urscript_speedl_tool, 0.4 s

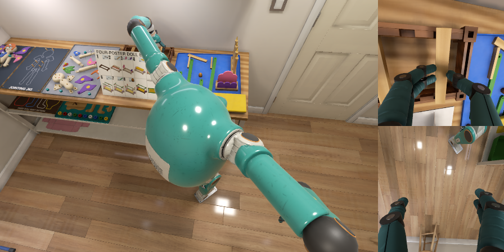R 354 960 148, 0 100 1, 2 -1 100, 126, tips 0 -75 146, 12 74 147, -12 74 147. L -264 939 1196, 21 98 3, 97 -20 -17, 18, tips 0 19 145, 12 -16 146, -12 -16 146. Base. Camera 1024, -5 86 51, 100 5 0

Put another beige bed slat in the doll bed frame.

speedl(in_tool([0.000, 0.000, 0.000, 0.00, 0.00, 0.00]), a=5) # right
rq_move(0) # right
set_thumb([0.000, 0.000, 0.000]) # right
set_index([0.000, 0.000, 0.000]) # right
set_middle([0.000, 0.000, 0.000]) # right
speedl(in_tool([-0.005, -0.004, 0.017, 0.00, 0.00, 0.00]), a=5) # left
rq_move(249) # left
set_thumb([0.000, 0.000, 0.000]) # left
set_index([0.000, 0.000, 0.000]) # left
set_middle([0.000, 0.000, 0.000]) # left
set_base([0.000, 0.000, 0.000])
